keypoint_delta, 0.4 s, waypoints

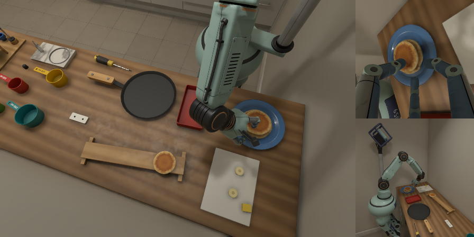R 216 617 227, 61 78 12, -76 63 -15, 38, tips 0 -27 148, 23 13 147, -23 13 147. Base. Camera 723, -3 92 40, 100 4 0

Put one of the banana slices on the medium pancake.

R500500501579434514421566482t500446499i547527500m453528500 B500500500
